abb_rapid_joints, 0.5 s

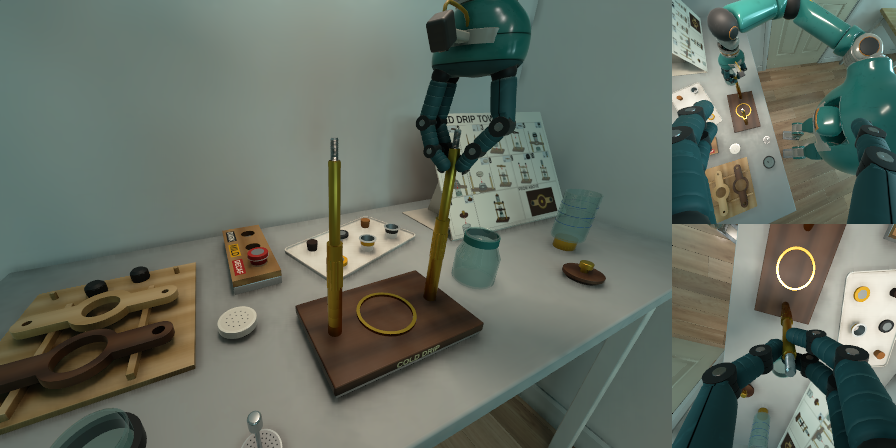R joints 85 59 -55 95 89 -100 20, 501 -205 990, 0 0 -100, 82 57 0, 0, tips 0 -8 146, 12 10 147, -12 4 145. L joints 112 55 -29 77 -49 107 -100, 380 84 1381, -16 -67 -72, -98 5 17, 126, tips 0 75 145, 12 -74 147, -12 -74 147. Torso joints 467. Base. Head -9 24. Camera 199 -14 1051, 90 -14 -41, -15 -99 0
T_ROB_R: MoveAbsJ [84.6,58.7,-55.3,95.4,89.1,-100.2,19.5], vmax, fine, tool0;
T_ROB_R: g_MoveTo 0.0;
T_ROB_R: Set_thumb [0.0,-8.1,145.7];
T_ROB_R: Set_index [11.5,10.2,146.6];
T_ROB_R: Set_middle [-11.5,4.4,144.8];
T_ROB_L: MoveAbsJ [112.1,54.8,-28.6,76.9,-48.8,106.8,-100.5], vmax, fine, tool0;
T_ROB_L: g_MoveTo 126.1;
T_ROB_L: Set_thumb [0.0,75.1,145.4];
T_ROB_L: Set_index [11.5,-74.1,146.5];
T_ROB_L: Set_middle [-11.5,-74.1,146.5];
Set_torso [467.4];
Set_base [0.0,0.0,0.0];
Set_head [-8.6,24.0];

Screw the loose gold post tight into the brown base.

T_ROB_R: MoveAbsJ [84.8,57.8,-55.2,95.1,89.0,-100.3,82.6], vmax, fine, tool0;
T_ROB_R: Set_thumb [0.0,0.9,141.7];
T_ROB_R: Set_index [11.5,3.7,143.9];
T_ROB_R: Set_middle [-11.5,2.8,144.0];
T_ROB_L: MoveAbsJ [112.0,54.8,-28.6,76.8,-48.8,106.9,-100.6], vmax, fine, tool0;
Set_base [-0.1,0.2,0.0];
